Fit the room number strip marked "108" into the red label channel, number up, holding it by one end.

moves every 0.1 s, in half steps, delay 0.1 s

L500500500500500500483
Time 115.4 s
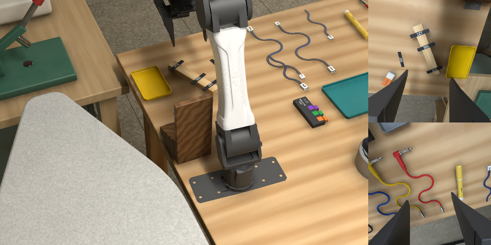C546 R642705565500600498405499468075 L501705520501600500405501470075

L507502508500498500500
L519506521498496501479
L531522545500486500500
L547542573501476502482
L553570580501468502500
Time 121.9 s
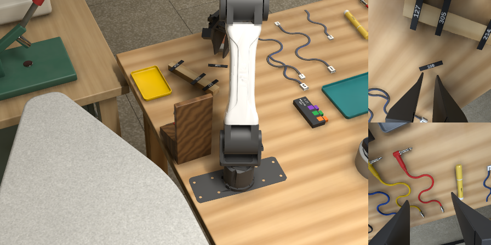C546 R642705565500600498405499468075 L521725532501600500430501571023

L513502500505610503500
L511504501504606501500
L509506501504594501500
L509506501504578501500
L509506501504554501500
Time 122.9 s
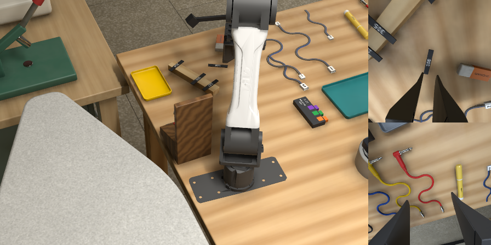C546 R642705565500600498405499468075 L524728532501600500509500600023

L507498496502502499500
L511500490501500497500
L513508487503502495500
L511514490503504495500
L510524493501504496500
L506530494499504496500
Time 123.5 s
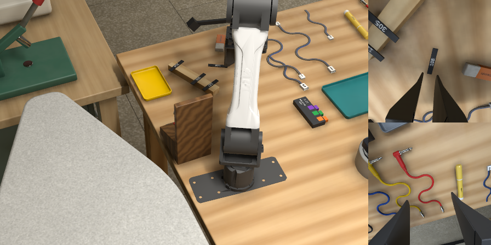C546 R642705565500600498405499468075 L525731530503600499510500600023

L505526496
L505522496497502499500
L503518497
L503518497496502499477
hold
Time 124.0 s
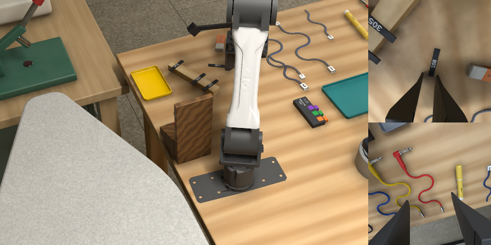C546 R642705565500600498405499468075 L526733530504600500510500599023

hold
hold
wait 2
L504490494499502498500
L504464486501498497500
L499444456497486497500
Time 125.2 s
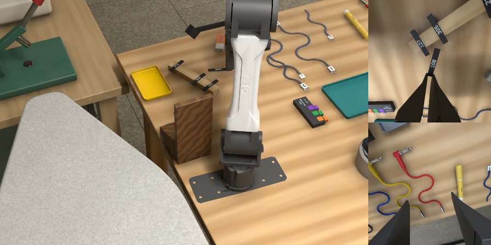C546 R642705565500600498405499468075 L524722510508599486484515598008

L489494380459452496500
L487502387461456498500
L480512404468466498500
L473518423477480499500
L475518447
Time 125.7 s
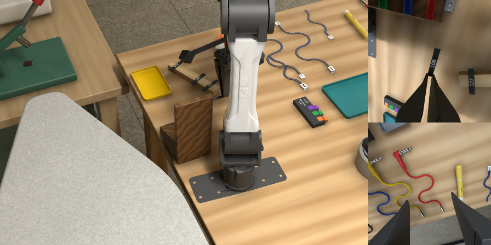C546 R642705565500600498405499468075 L520723489516592465460539583008

L480512464494496500500
L486508483
L491504492
hold
hold
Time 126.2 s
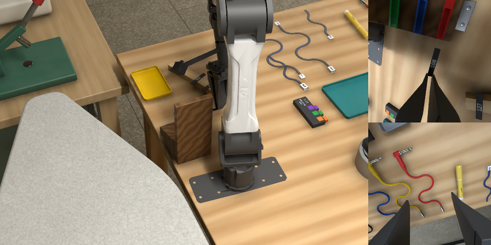C546 R642705565500600498405499468075 L518725484517591461458542580008

hold
L494502494499500498500
L492504488497500497500
L489504487497502497500
L489504487497502497500
L492504488499502496500
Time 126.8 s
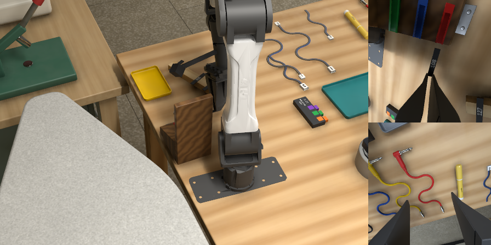C546 R642705565500600498405499468075 L517726483519590460459544580008

L493504490
L496502493
L497500497499500498500
hold
hold
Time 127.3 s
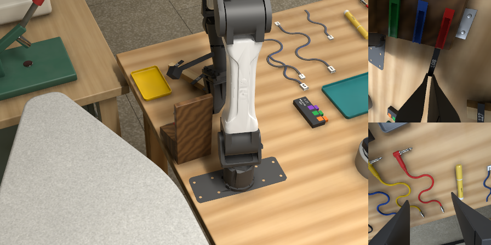C546 R642705565500600498405499468075 L516726482520589460460545580008

hold
L502500499500504500500
L504498501499508503500
L504498501499508503500
L503498503499508503500
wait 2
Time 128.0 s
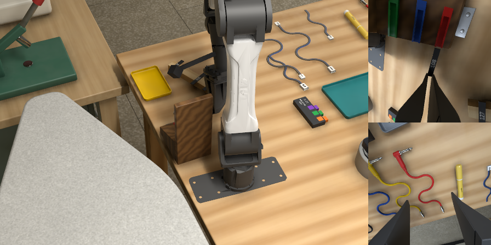C546 R642705565500600498405499468075 L516726482517590459462545581008

hold
L494498500500498500500
L487498498501496502500
L487498498499494503500
L487498498
L488498495499498503500
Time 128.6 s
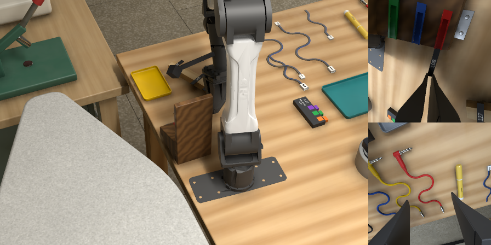C546 R642705565500600498405499468075 L515726482518590459460544580008

L485496492496500506500
L482494489494502508500
L479492486493504511500
L477492486
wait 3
L479492486496502506500
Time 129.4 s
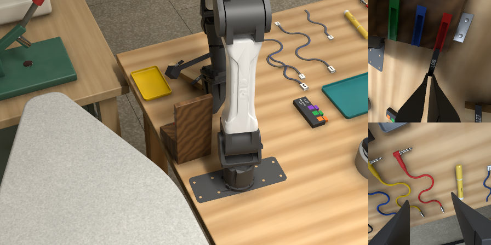C546 R642705565500600498405499468075 L514726482518590459459544580008

L479492486498502501500
L476492483497502499500
L475492481497502499500
L473492481
L471494482496502501500
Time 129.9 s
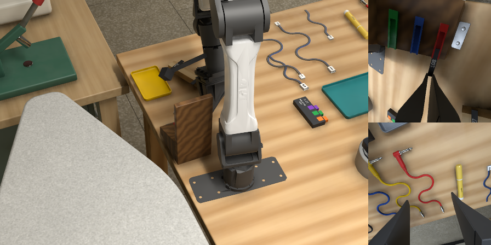C546 R642705565500600498405499468075 L511726480520589460460545580008

L473494481
L473492481
L476492483
L476492483
L475492481496504506500
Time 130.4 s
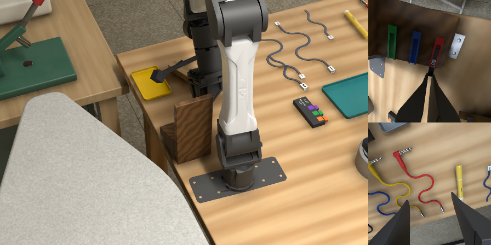C546 R642705565500600498405499468075 L507726479520589459460546580008

L477490480494504506500
L479490481
hold
hold
L489492487497502503515
L496494493498502501500
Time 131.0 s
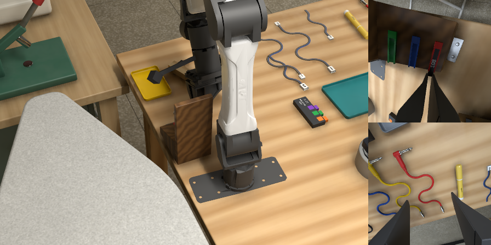C546 R642705565500600498405499468075 L506726478520589459461546580012

L500496494
L502494493498500501500
L511490496501500502500
L521484501505500503500
L534476508514500506500
L542468512522500510500
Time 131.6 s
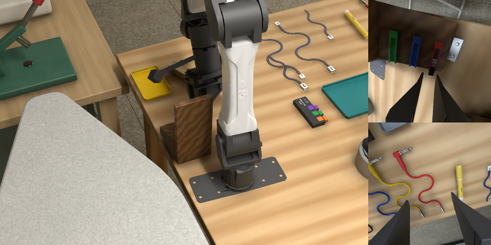C546 R642705565500600498405499468075 L508725479520590461461543581023

L542462514528500514500
L541456516530500516500
L538452515525500513500
L534452514520500510500
L526462510510500505500
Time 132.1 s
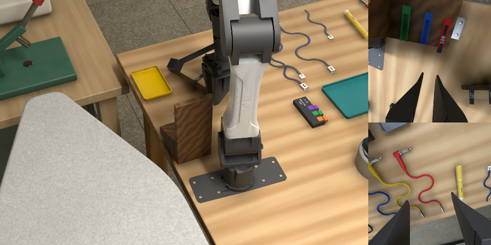C546 R642705565500600498405499468075 L516716482511597478458525587023

L520472510504498501500
L513482506
hold
hold
hold
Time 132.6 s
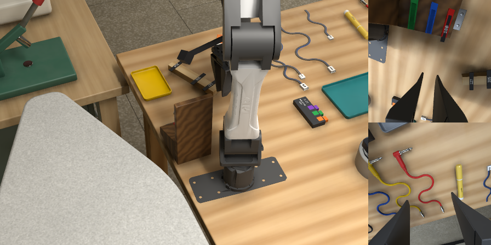C546 R642705565500600498405499468075 L519712483510597480457522588023

hold
hold
hold
hold
hold
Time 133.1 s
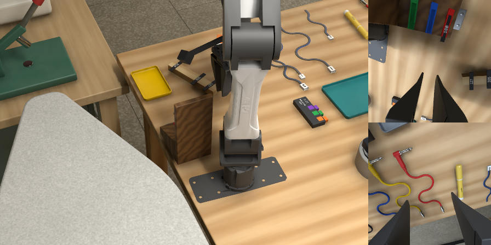C546 R642705565500600498405499468075 L519712483510597480457522588023

hold
hold
hold
hold
hold
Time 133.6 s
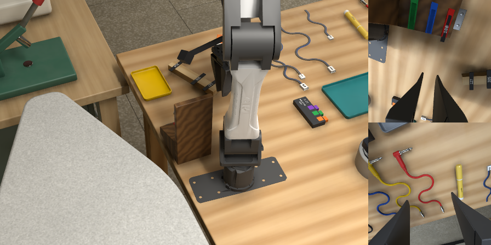C546 R642705565500600498405499468075 L519712483510597480457522588023

done
